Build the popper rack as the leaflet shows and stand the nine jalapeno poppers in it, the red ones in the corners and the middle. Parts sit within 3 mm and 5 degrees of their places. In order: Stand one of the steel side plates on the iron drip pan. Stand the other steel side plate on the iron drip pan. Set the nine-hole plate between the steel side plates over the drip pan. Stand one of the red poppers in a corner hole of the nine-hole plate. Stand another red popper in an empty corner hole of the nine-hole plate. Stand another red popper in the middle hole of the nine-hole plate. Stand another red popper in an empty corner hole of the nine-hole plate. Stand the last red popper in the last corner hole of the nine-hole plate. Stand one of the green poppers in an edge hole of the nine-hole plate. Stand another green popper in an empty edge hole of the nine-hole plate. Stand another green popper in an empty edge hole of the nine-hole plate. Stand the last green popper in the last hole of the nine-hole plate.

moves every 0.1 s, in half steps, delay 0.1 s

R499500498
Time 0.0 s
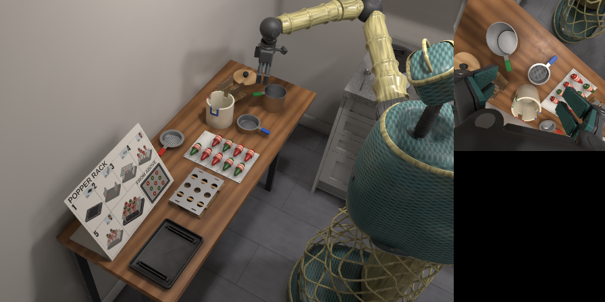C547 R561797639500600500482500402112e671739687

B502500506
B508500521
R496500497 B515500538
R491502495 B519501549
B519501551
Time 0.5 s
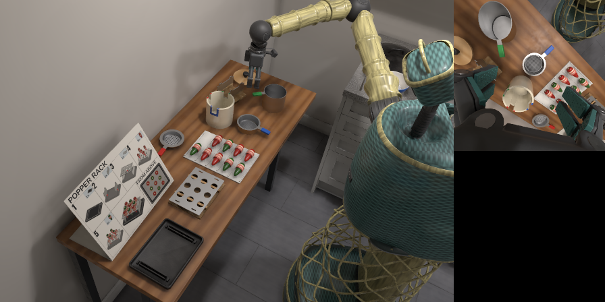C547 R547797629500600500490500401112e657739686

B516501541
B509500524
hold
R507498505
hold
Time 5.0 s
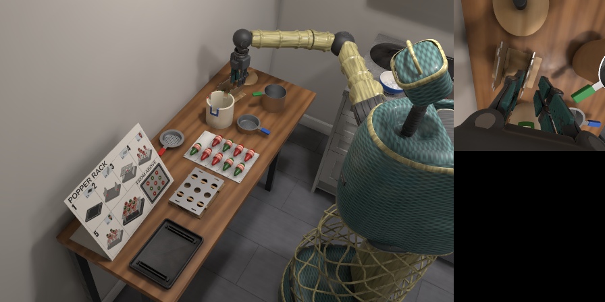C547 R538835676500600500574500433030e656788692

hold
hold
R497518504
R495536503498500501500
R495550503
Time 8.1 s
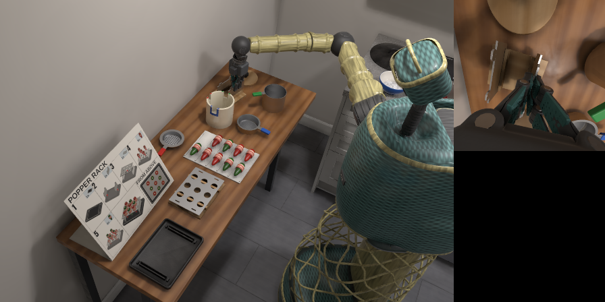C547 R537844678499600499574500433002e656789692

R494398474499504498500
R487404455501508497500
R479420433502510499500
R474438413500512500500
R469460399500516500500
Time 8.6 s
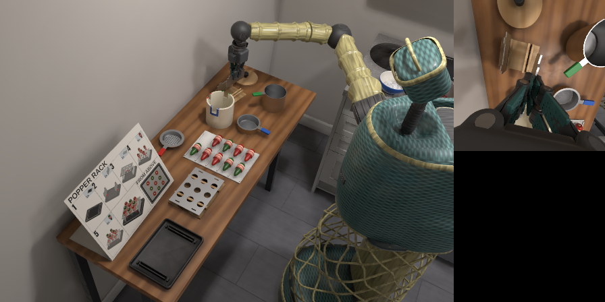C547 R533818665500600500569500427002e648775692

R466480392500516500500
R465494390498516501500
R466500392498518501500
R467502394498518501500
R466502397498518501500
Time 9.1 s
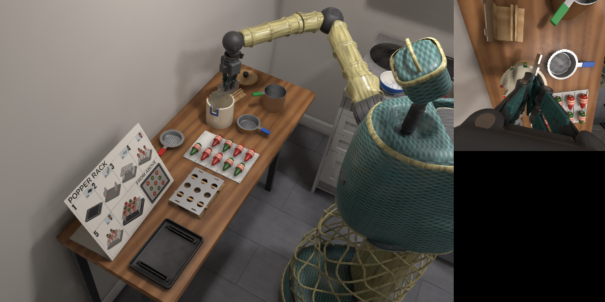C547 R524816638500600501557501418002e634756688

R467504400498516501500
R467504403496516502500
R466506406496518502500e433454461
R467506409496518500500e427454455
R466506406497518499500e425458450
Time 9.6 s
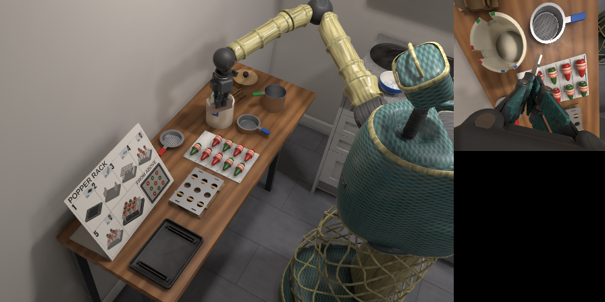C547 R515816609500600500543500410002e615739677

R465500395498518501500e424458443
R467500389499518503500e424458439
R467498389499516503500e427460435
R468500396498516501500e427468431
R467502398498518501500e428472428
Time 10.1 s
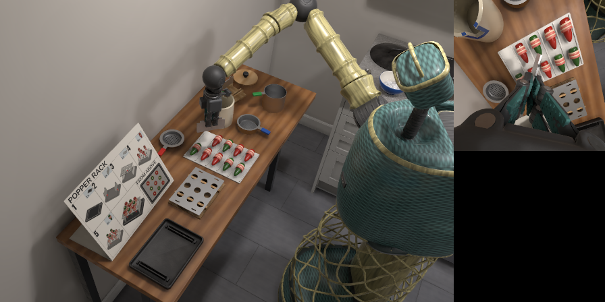C547 R506817581500600500528500404002e593726661

R466502397498518501500e430474423
R468502393498516501500e432476419
R467498394498516501500e434482419
R468500396498518501500e438484417
R466502397498518501500e440486413
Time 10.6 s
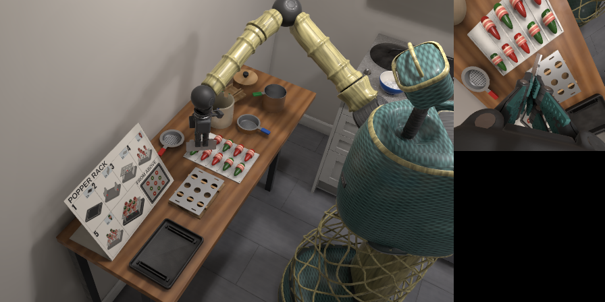C547 R497817553500600500512500401002e574719639

R465502395500518500500e443490410
R466500392499518503500e448494410
R467500394499516503500e452496410
R467500398498516501500e454500409
R467500398498518501500e458502409
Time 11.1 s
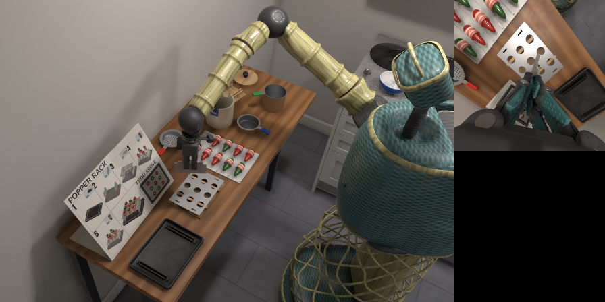C547 R487818524500600500496500400002e558716614

R468500396498518501500e461506406
R468500396499516503500e465508404
R468500396499516503500e467512403
R466500397498516501500e470514401
R466500397498518501500e475518401
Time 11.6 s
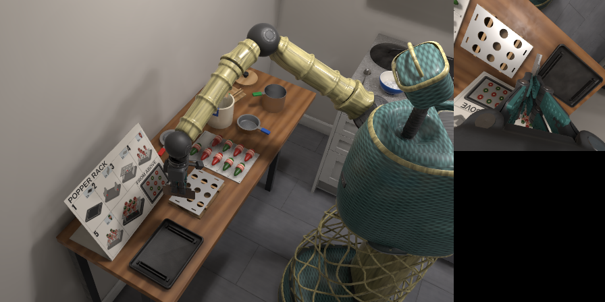C547 R478818495500600500479500402002e548718587

R466502397501518502500e476524400
R466500397501516502500e480528399
R467500398498516501500e484528399
R468502398498518501500e488534397
R468506398499518503500e492540395
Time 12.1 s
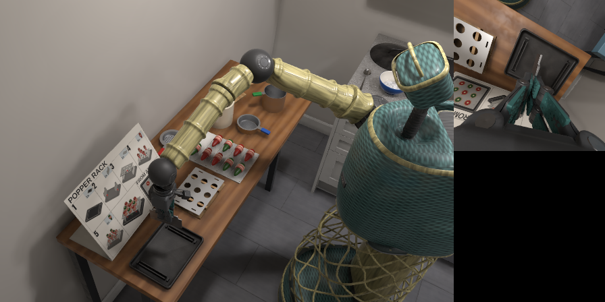C547 R469819467501600500463500407002e541725559

R467520400499516503500e494552396
R469536408499514503500e493562399
R473562426499512503500e493570417
R479580448499510503500
R489582472
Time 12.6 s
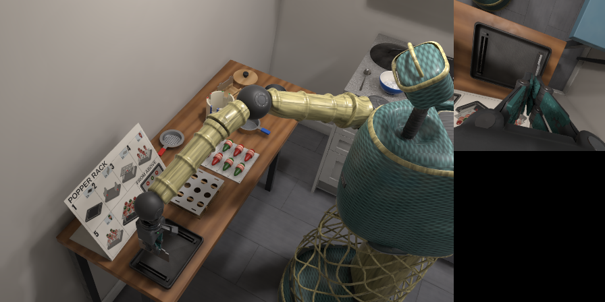C547 R461832441500600500450500413002e539745528

R495568489
R497548499
R499528503
R499512503500502500500
hold
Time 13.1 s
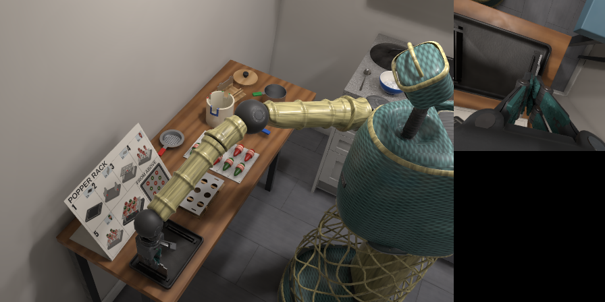C547 R460844440500600499450499414002e538752525

hold
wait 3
R499498503
R500498504
hold
hold
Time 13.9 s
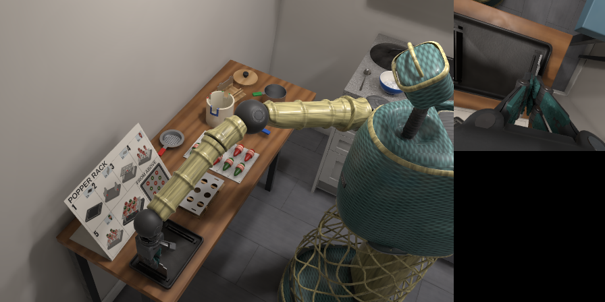C547 R460844440500600499449499414002e538752525

hold
R499506498
R498514496502498499500e497522493
R498520496
R499522498
R500518500
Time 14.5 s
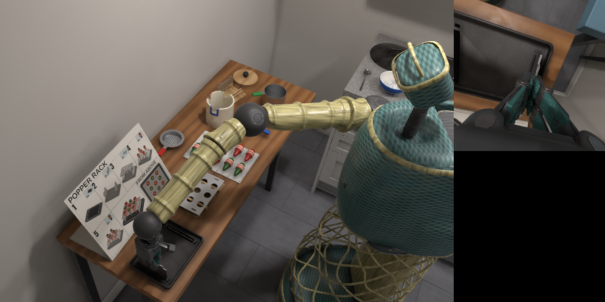C547 R459847440500600500450500413002e538755524

R501512502
hold
R500502500
hold
hold
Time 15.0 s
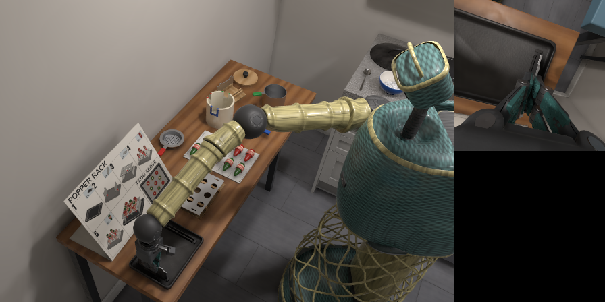C547 R459850440500600500450500413002e537757524

R502498499500500500518
hold
hold
R500500500
hold
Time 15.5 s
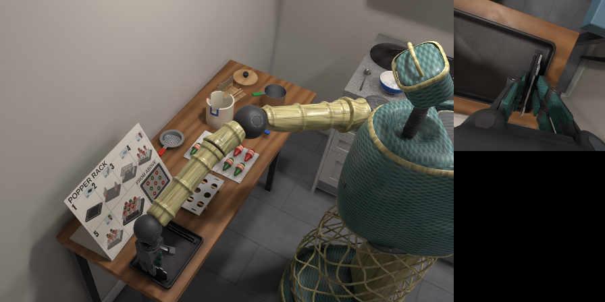C547 R459850440500600500450500413024e537757524

hold
hold
hold
R500482500
R501462502
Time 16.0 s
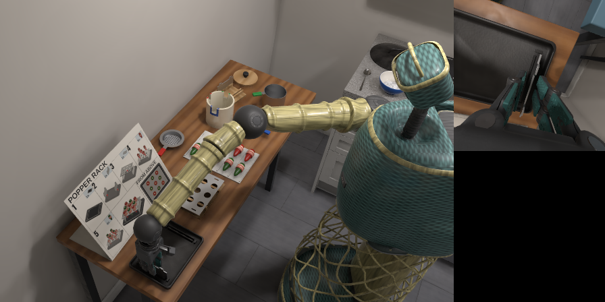C547 R459850440500600500450500413024e537757524

R503432507
R505408515500498500506e506444526
R508400534500494500500e504434545
R514408551499492498500e505428562
R518424574499490498500e506426581
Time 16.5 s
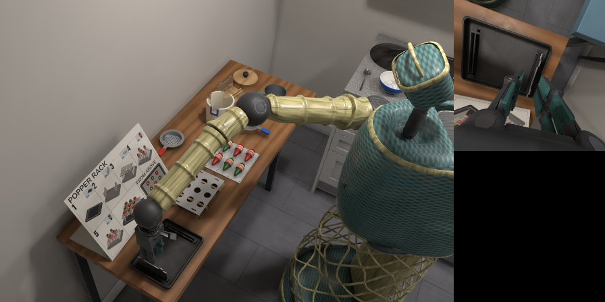C547 R460831443500600500452500412030e539744530

R523442589502486499500e506434595
R525462599502484499500e506446604
R526482605499484498500
R526492610499484498500
R527496611501482497500e515470604
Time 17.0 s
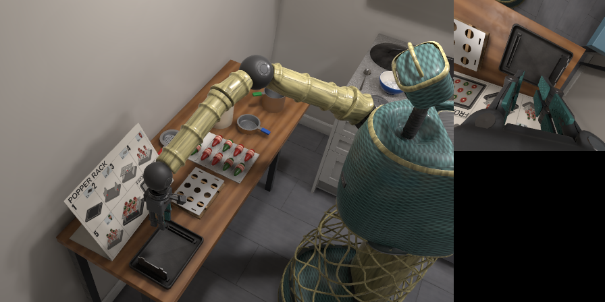C547 R467817467500600500463500407030e541726556

R528498609501482497500e515480604
R527498607502484499500e518482602
R526498610502484499500e524484600
R528498609501482497500e527488598
R528498609501482497500e530490599
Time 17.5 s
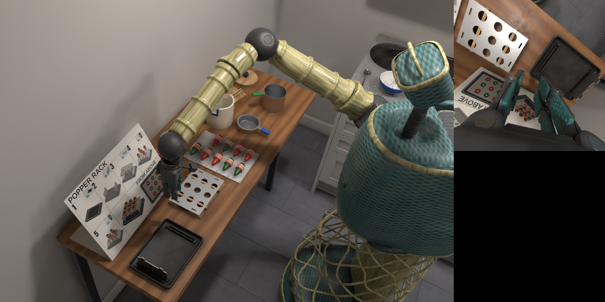C547 R474816497500600500479500402030e547719585

R527498607502484499500e533492597
R525498608502484499500e537496595
R528498609502482499500e541500594
R528498609502482499500e544502592
R527498607501484497500e545506589
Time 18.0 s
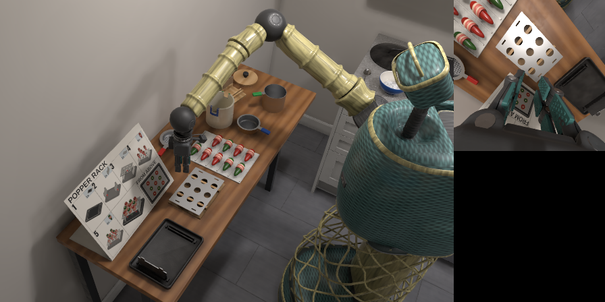C547 R482815527500600500495500400030e557717612

R526498605501484497500e549508587
R526498605500484500500e552510586
R527496607500484500500e556514584
R528496609502484499500e557518581
R527496607502484499500e559518576
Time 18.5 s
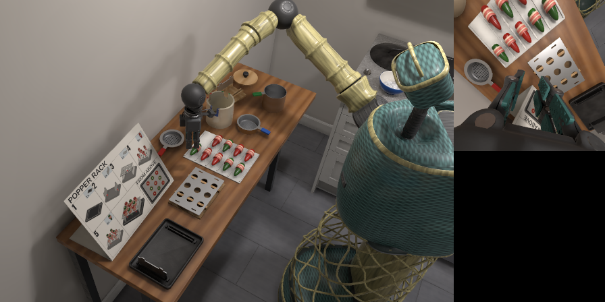C547 R491815560500600499513499401030e575721642

R526498605502482499500e560522573
R526496605502482499500e563526572
R526496605502484499500e567526570
R527496607502484499500e566528564
R527496607502484499500e567532561
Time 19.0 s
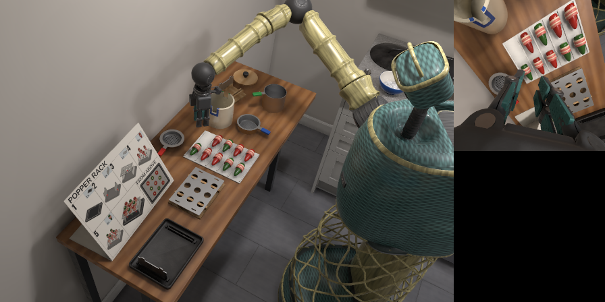C547 R497814587500600500527500404030e589727658

R527496607502484499500e568536558
R526496605502484499500e565536553
R527496607502484499500e566540550
R527496607502484499500e566540546
R527496607502484499500e565542542
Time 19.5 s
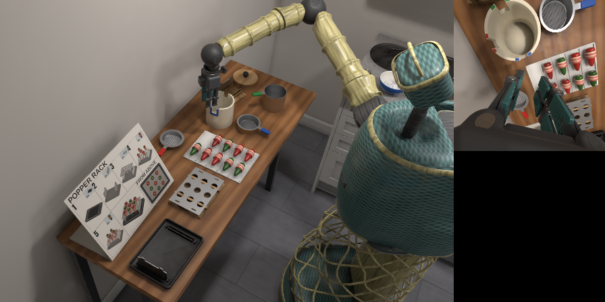C547 R505813616500600500542500409030e609737674

R524494606502482499500e563546538
R526496605502482499500
R527496607502484499500
R527494607502484499500
R527494607503484501500
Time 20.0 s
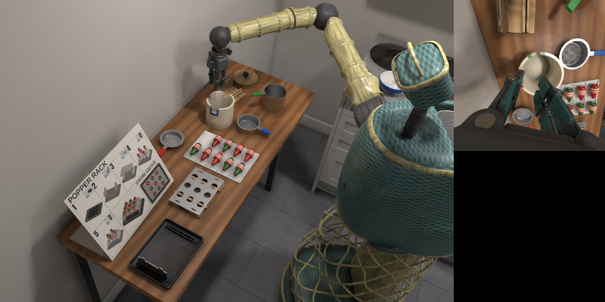C547 R513813646500600499557499418030e627750685

R527496607503484501500
R527500607502484499500
R524512604502484499500
R523528598502484499500
R520554579502488499500
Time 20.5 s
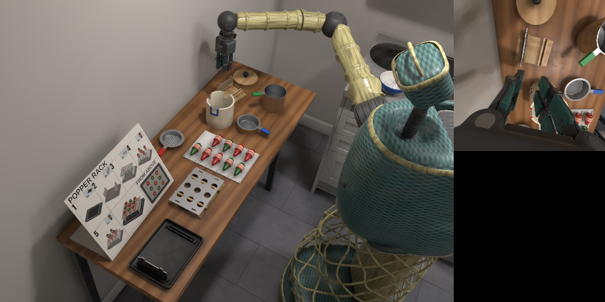C547 R520814675500600499569500428030e640763690

R514574557502492499500
R507578532
R503568512503498501500
R502544499
R500524491
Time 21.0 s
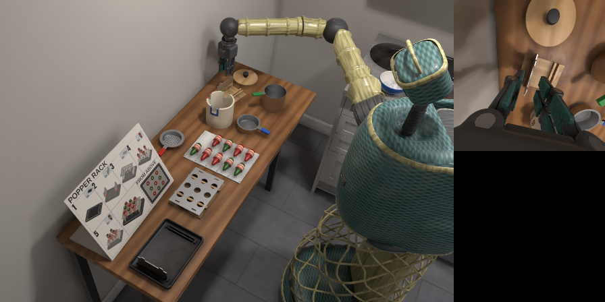C547 R524833691500600499574499433030e644771691

R501508488
hold
hold
hold
hold
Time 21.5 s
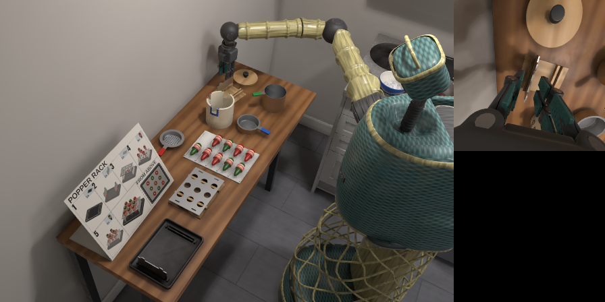C547 R524837691499600499574500433030e644771691

R500498491
R501498488
R501498488
hold
hold
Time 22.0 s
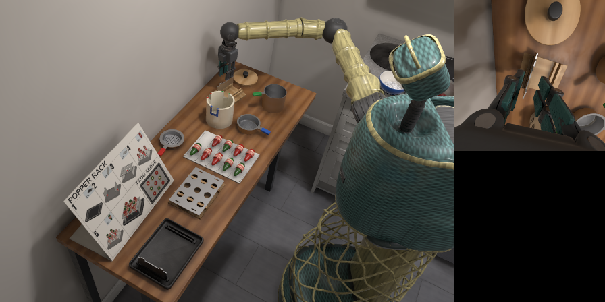C547 R524836689499600500574500433030e644771691

hold
hold
hold
hold
hold
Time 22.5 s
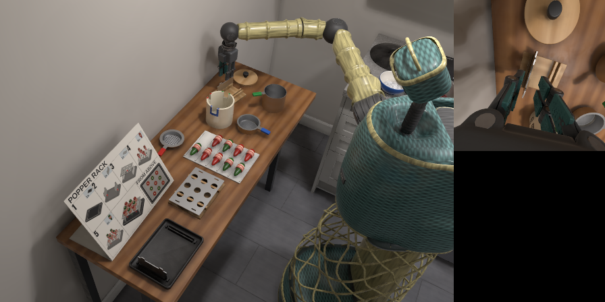C547 R524835688500600500574500433030e644771691

hold
hold
R500520500
R501538502
R501550502
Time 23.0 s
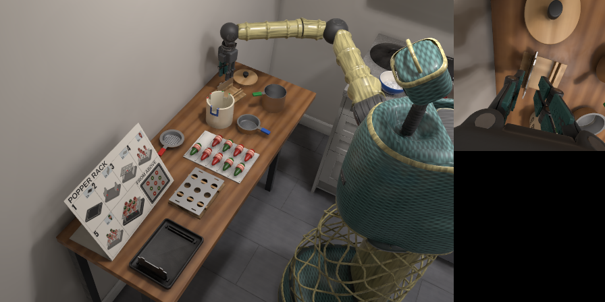C547 R524837688500600500574500433030e644771691

R501554502502500499500
R500546500
R499530498
R501512497
hold
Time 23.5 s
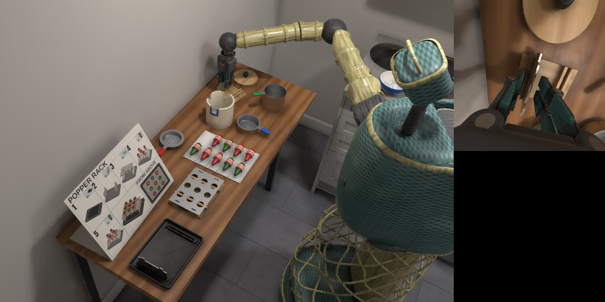C547 R524849689501600500574500433030e642771691

hold
R501498497500500500470
hold
hold
hold
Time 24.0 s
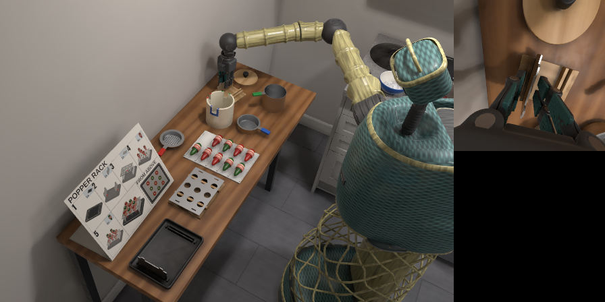C547 R524850689500600500574500433007e642771691

hold
hold
hold
hold
hold
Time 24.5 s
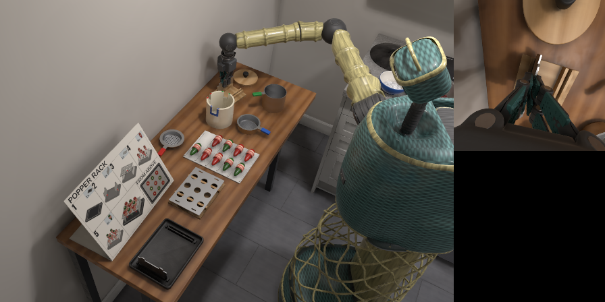C547 R524850689500600500574500433002e642771691

hold
R502500499
hold
hold
R501484497
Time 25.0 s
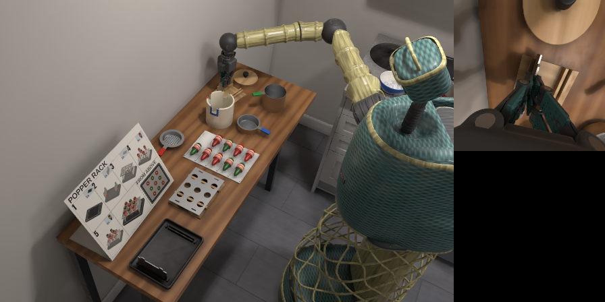C547 R524850689500600500574500433002e643772691

R501462497
R499432494
R498410487
R498400472500504500500e496496500
R493402452500508500500
